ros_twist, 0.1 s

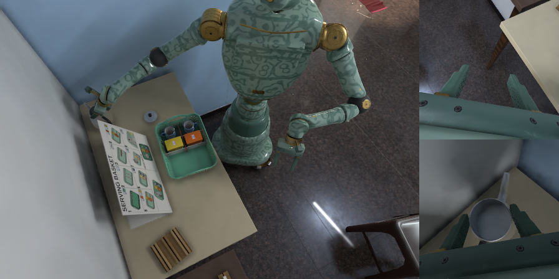R 301 -815 145, 3 -64 -77, -100 -4 0, 71. L 482 148 177, 63 -10 -77, -15 -99 1, 68. Base. Camera 947 -126 1310, -44 -6 -90, -14 99 0

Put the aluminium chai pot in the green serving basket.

right_twist: {linear: {x: -0.028, y: 0.189, z: 0.141}, angular: {x: 0.01, y: 0.00, z: 0.33}}
right_gripper: {position: 0.059}
left_twist: {linear: {x: 0.000, y: 0.000, z: 0.000}, angular: {x: 0.00, y: 0.00, z: 0.00}}
left_gripper: {position: 0.068}
cmd_vel: {linear: {x: 0.000, y: 0.000}, angular: {z: 0.00}}
